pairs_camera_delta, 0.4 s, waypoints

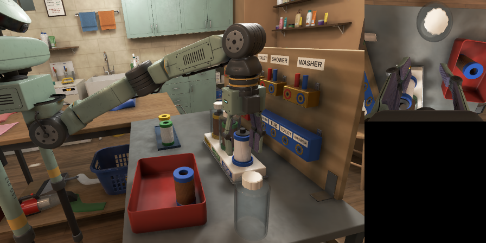R 150 60 540, 8 93 35, -97 16 -18, 58. Base. Camera 435, -9 -93 -35

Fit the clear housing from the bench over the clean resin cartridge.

position x=+0 y=+24 z=-75 | base forward=+0 left=+0 turn_left=+0.0
